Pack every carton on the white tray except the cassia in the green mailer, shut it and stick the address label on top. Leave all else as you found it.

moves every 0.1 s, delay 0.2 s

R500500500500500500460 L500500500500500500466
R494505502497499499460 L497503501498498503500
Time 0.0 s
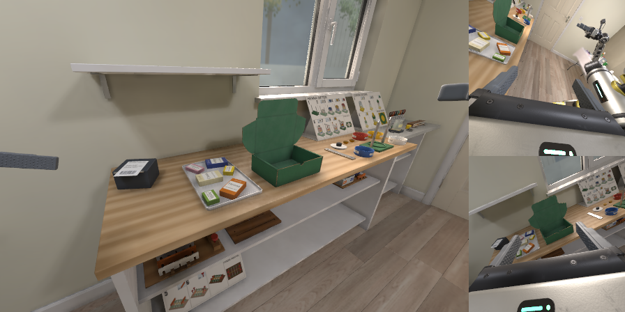C523 R584505318476513596597511523106e619556229 L435525302592525531538471412110e384567239 E479524

R484514506493497496460 L491509501495495508500
R475522509490495494460 L487512501492492512500
R469527510487494493500 L485514501491491513500
R466529511486493492500 L485513501491491513500
R464529511486493491500 L485513500491491513500
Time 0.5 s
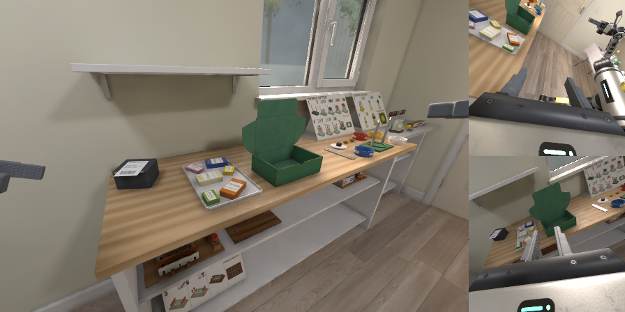C523 R574513322471529591596507528030e621549233 L430530302583542537551469420076e380562236 E479524

R463528510485494491500e508474542 L485512499491490513500
R462527510485495491500 L484511499491489513500
R462526510485495492500 L483511498492489513500
R461525508485495492500 L482511497492490513500
R460524507485495491500 L482511497492489513500
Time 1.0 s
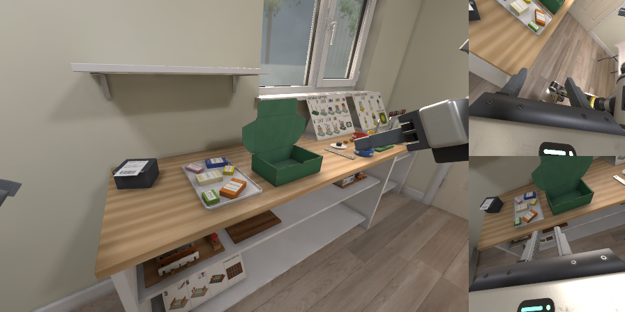C523 R553528328469558576593501538030e624535257 L421536302561567542573473437076e377553233 E479524

R459524507485495491500 L482511497492489513500e495485492
R458524506485496491500 L481512496492489512500e494484488
R458524505485496491500e456502566 L480514494493488512500e495486488
R459526504485495492500e456502551 L478518494493488513500e495488485
R460527502485495493500 L477520494494488513500e496491486
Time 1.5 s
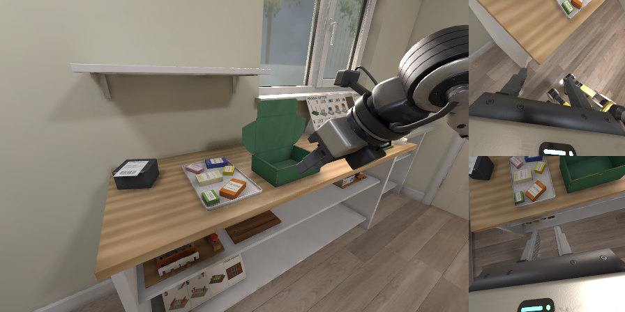C523 R531542331475581552589498546030e607534299 L411543300534585541589484458076e374546228 E479524

R466526501487495494500 L477522495495489511500
R475521501490496496500e476502517 L479522496495491510500
R485513500494497498500e488499508 L487516497497494507500
R494505500e497498502 L495507498
hold
